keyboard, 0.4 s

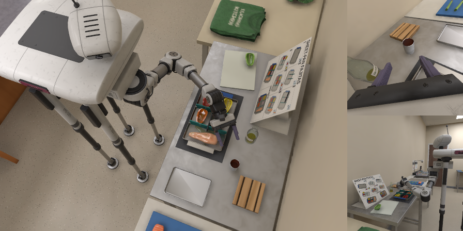R 167 1279 478, 30 53 -79, -93 -1 -36, 74. Base. Camera 1361, -7 90 44, 100 8 0

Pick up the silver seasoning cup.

> d6 f16 s54 i1 e2
